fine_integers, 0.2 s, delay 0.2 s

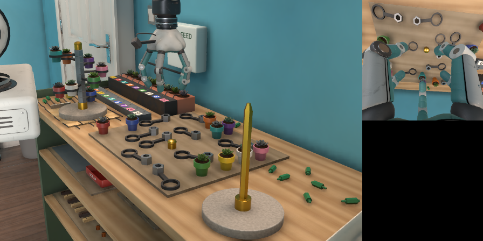R 517 234 223, 0 0 -100, 58 81 -1, 89, tips 0 -58 147, 47 -15 147, 29 40 147, -29 40 147, -47 -15 147. Camera 160 -844 504, 33 89 -33, 94 -35 0
51711,23424,22308,-9576,-29917,83,8858,0,-5809,14705,4711,-1533,14706,2899,3999,14706,-2901,3998,14706,-4709,-1534,14706

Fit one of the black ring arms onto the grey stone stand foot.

52886,26521,18138,-15384,-27382,-57,6107,0,-4172,14707,3451,-1089,14709,2182,2958,14708,-2184,2956,14709,-3449,-1092,14709
